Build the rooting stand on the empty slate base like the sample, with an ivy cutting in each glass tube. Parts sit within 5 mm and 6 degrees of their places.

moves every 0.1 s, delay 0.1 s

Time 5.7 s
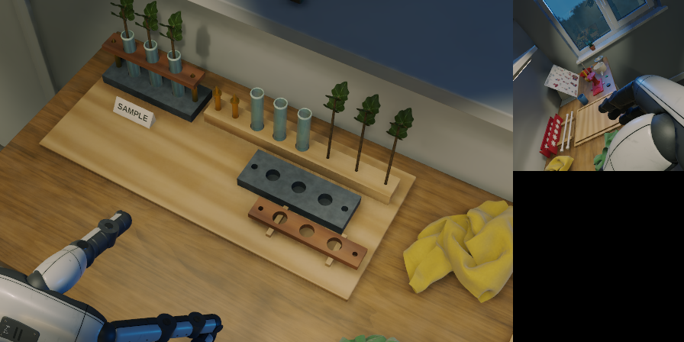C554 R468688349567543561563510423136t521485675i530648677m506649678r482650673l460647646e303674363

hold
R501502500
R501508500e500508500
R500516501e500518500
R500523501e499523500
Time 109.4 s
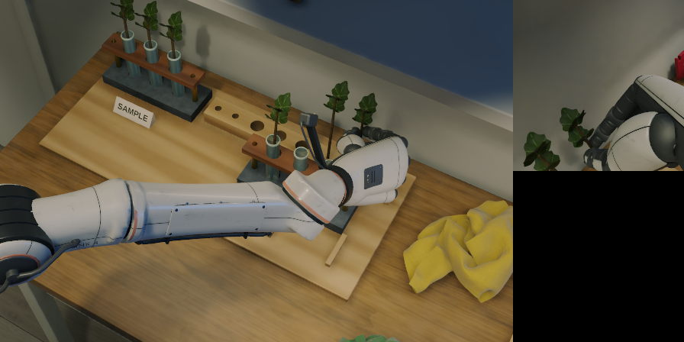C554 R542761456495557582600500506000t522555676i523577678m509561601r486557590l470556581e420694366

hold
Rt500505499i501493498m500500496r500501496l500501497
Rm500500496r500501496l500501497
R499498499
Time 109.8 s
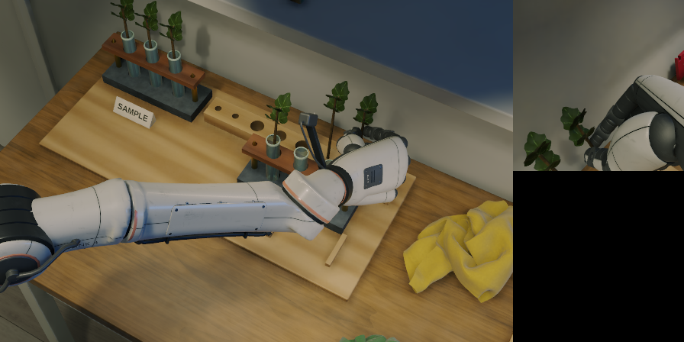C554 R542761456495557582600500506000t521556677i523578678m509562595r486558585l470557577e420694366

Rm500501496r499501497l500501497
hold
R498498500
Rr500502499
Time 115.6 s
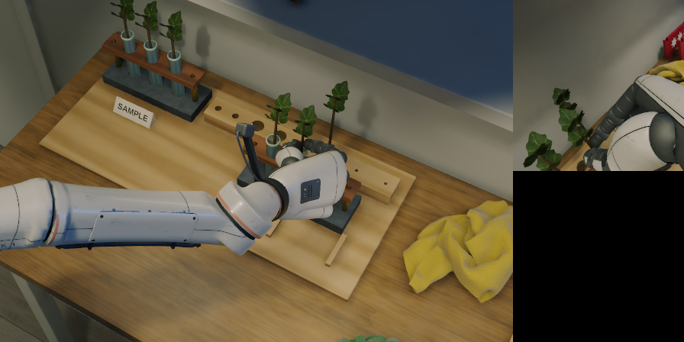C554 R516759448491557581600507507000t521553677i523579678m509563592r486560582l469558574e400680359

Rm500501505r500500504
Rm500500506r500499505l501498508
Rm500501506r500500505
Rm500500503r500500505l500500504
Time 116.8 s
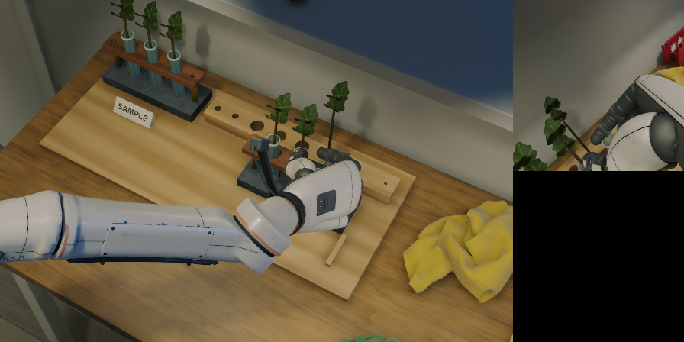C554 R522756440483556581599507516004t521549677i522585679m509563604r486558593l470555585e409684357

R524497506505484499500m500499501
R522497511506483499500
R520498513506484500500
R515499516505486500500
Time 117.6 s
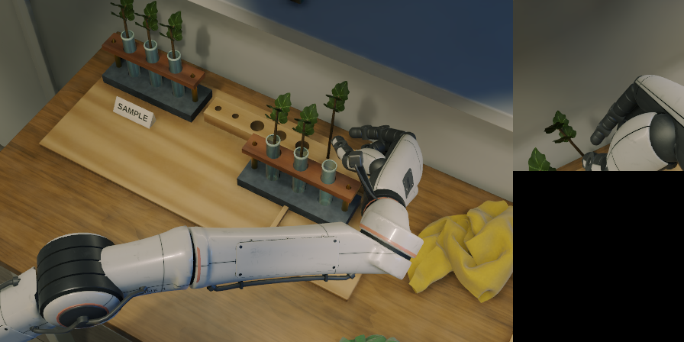C554 R536755452448547571581501559003t521549677i522585679m509562605r486557594l470555585e443722363

R501501514502497500500
R499500510
hold
R499498501
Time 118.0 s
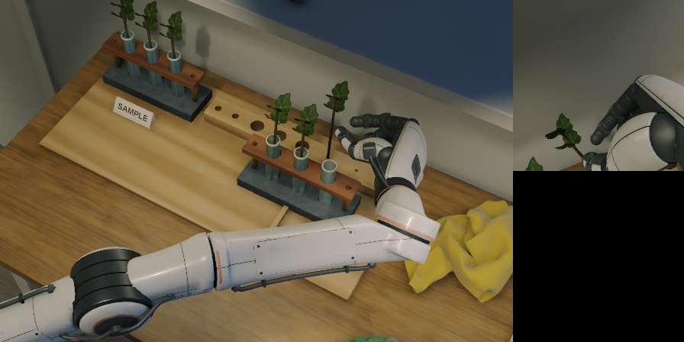C554 R537756456445546570579500561003t521549677i522585679m509562605r486557594l470555585e446730365

hold
hold
R496500501
R494502504
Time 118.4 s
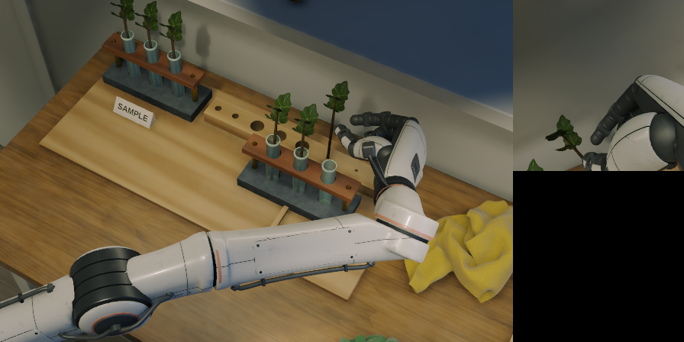C554 R537756456446546570579500561003t521549677i522585679m509562605r486557594l470555585e445728365

R491504508
R489507511500500499500
R489507511
R491505509
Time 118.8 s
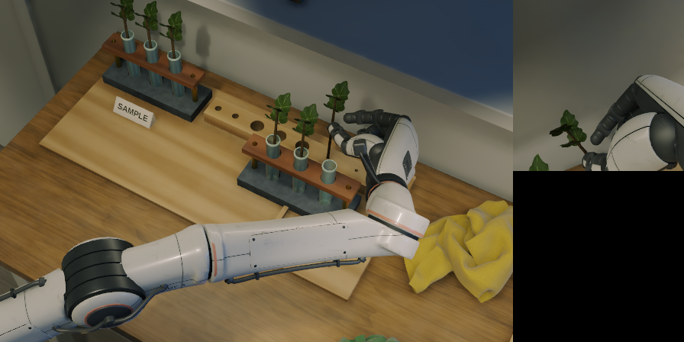C554 R533759461446546570579500561003t521549677i522585679m509562605r486557594l470555585e443723367

R492503507
R494502504t500504500i500496500
R497501502t500506500i501494500
R498500501t500506500i501494500
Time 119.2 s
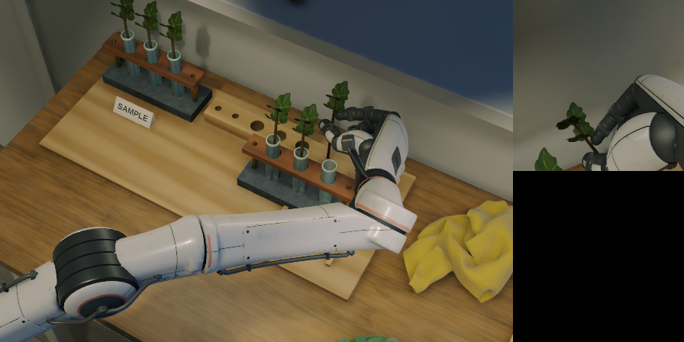C554 R531761463446546570579500561001t521550677i522583679m509562605r486557594l470555585e442721368

Rt500506500i501493500
Rt500506500i501494500
Rt500503498i500496498r500500499l500501499
Rt500507497i501493497m500500496r500500496l500501497
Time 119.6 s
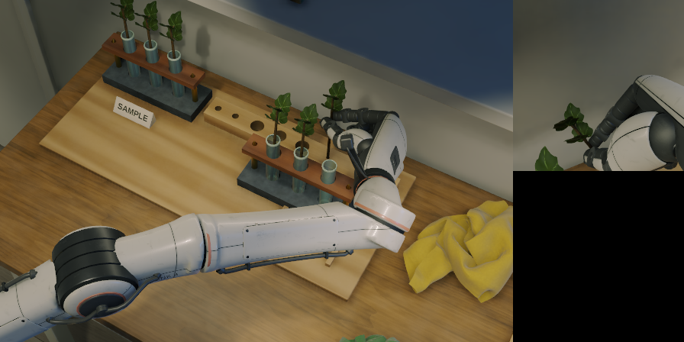C554 R531761464446546570579500561000t522555678i523578680m509562605r486557594l470555585e441721368

Rl501500496
Rt500509498i501492498m500500495r500500496l501501496
Rt501508498m500500495r500500496l501501496
hold
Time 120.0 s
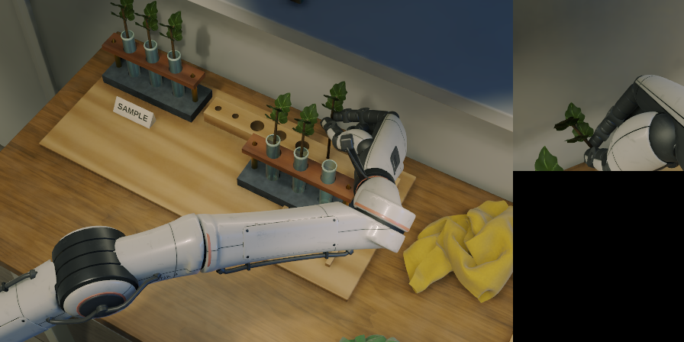C554 R531761464446546570579500561000t521556677i523577679m509562599r486557589l470556580e441721368

Rm500500496r500500496l500501497
Rm500500496r499501496l500501497
R498498499
Rm500501496r499501497l500501497
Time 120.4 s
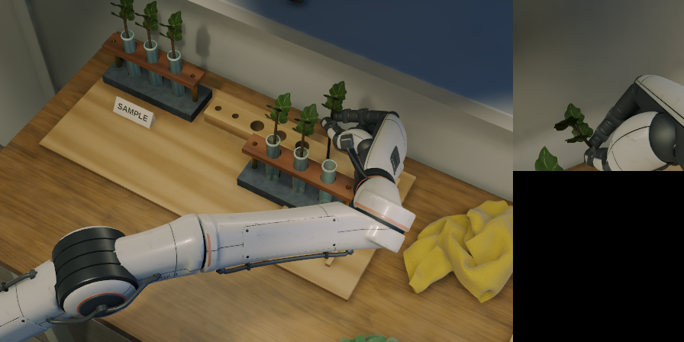C554 R531761464446546570579500561000t521556677i523577679m509562595r486558585l470558576e441721368

hold
R499498499r500502498
hold
hold
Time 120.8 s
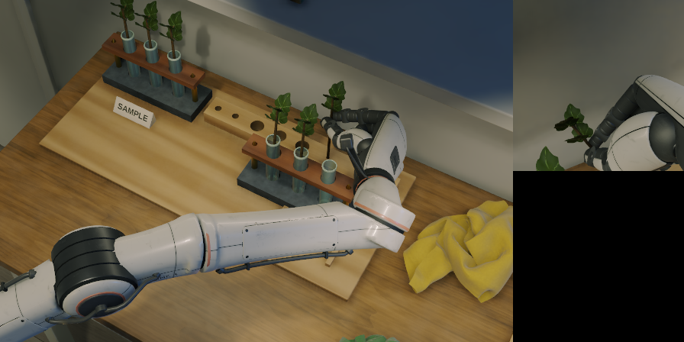C554 R530761464446546570579500561000t521556677i523577679m509563592r486559582l469558574e441721368

R499495499
R498489499
R498483500
R498480500
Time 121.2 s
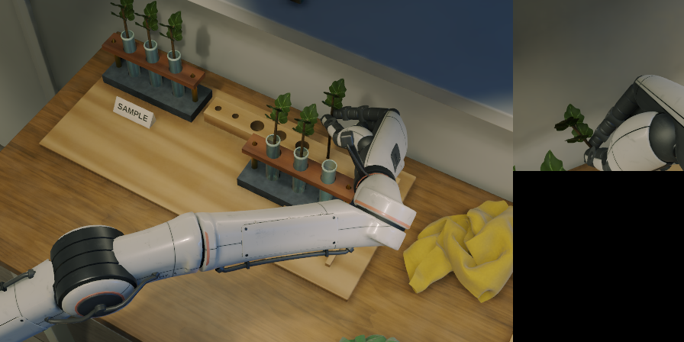C554 R530757464446546570579500561000t521556677i523577679m509563592r486559582l469558574e441720368

R500482499
R503484497
R506483494501500500500
R509478490
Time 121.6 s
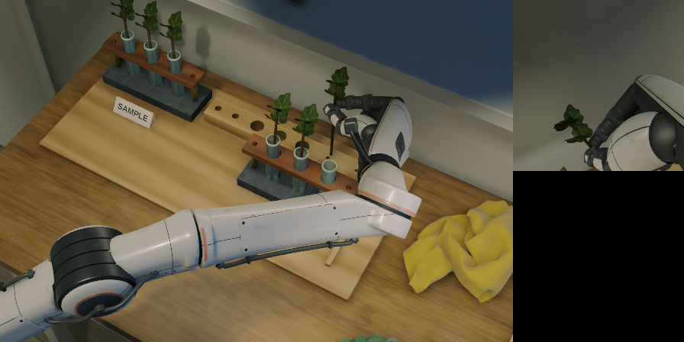C554 R533748462446546571579500561000t521556677i523577679m509563592r486559582l469558574e442722368

R508470483501500501500
R504465477502500501500
R499462472
R494463470502500501500
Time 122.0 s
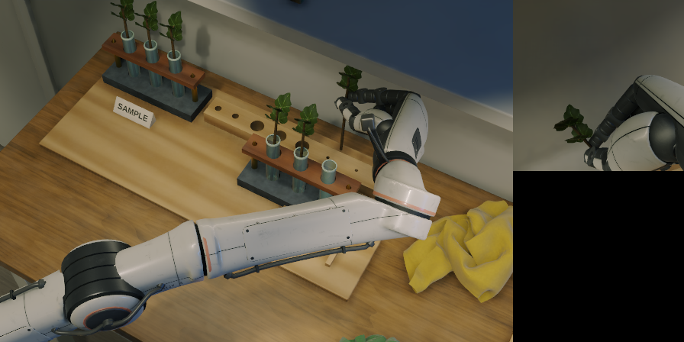C554 R535736453446544572580499561000t521556677i523577679m509563592r486559582l469558574e444723364

R489467471
R487475473
R487484478
R489493483
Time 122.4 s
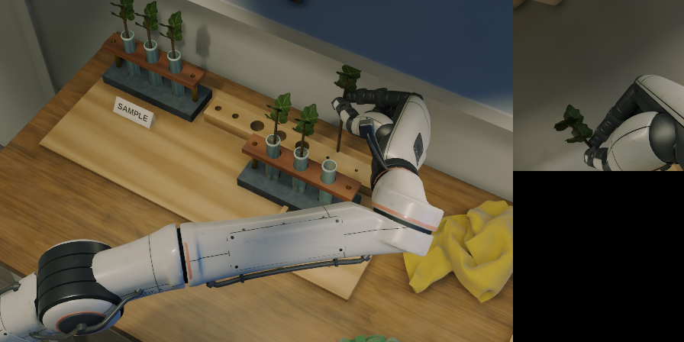C554 R530724441446543573580499560000t521556677i523577679m509563592r486559582l469558574e438711358

R492501490
R495505494
hold
hold
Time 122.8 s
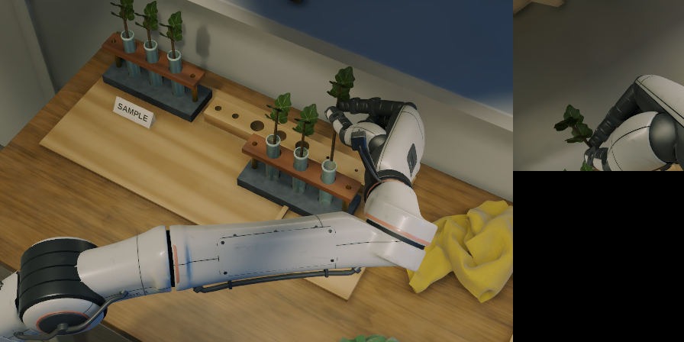C554 R529726439446543572580499560000t521556677i523577679m509563592r486559582l469558574e436708356

R499500500
hold
hold
hold
R498502499
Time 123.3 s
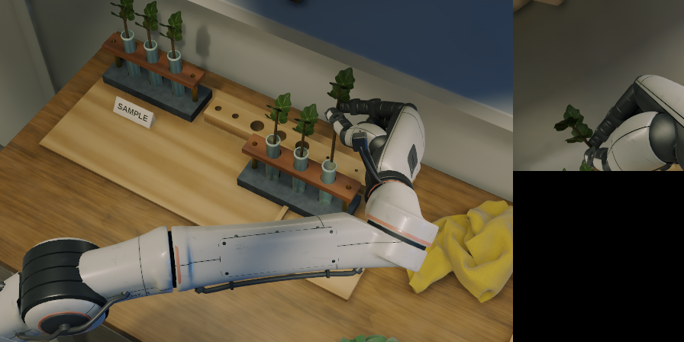C554 R529726439445543572579499561000t521556677i523577679m509563592r486559582l469558574e436708356

R497506499499500501500
R498510499
R498513500
R499519500
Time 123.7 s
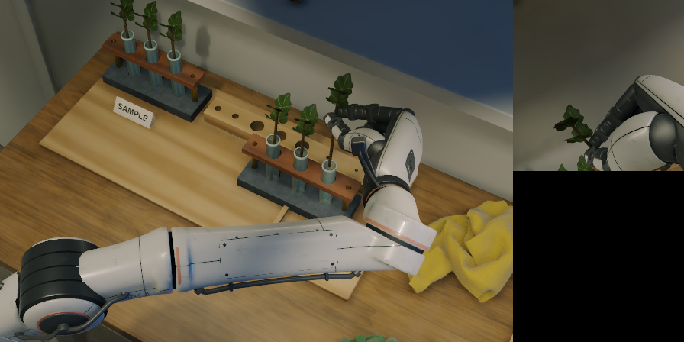C554 R528731439445543572579501561000t521556677i523577679m509563592r486559582l469558574e436708356

R499526501499500500500
R499531501
R499533502498500500500
R499532501
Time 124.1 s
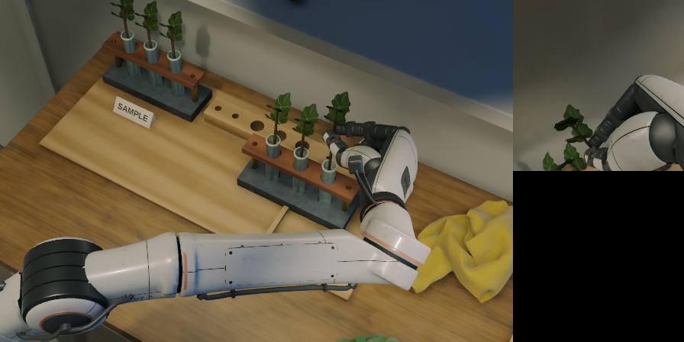C554 R528744440445544571579502561000t521556677i523577679m509563592r486559582l469558574e437709357

R499531501499500500500
R499526500
R499521500
R499513500
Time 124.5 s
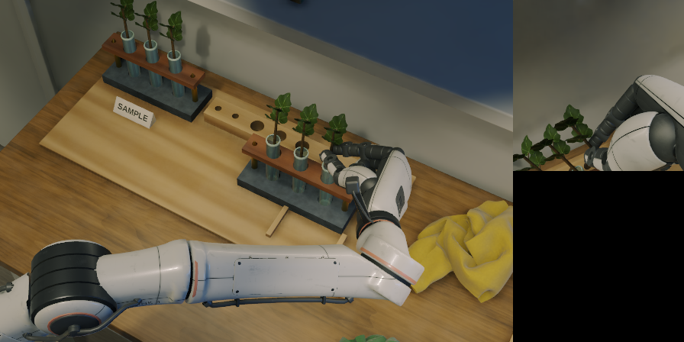C554 R529756440444544571579502561000t521556677i523577679m509563592r486559582l469558574e438712357

R498509499
R498504499
hold
hold
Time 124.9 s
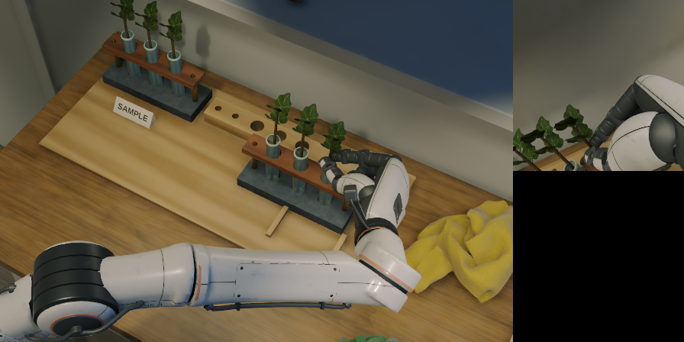C554 R528759440445544570579503561000t521556677i523577679m509563592r486559582l469558574e439712357

hold
R499499501t500504499i501496499
Rt501500500i500499500
R499499501t500499500i500501500
Rt500498500i500502500
Rt500498500
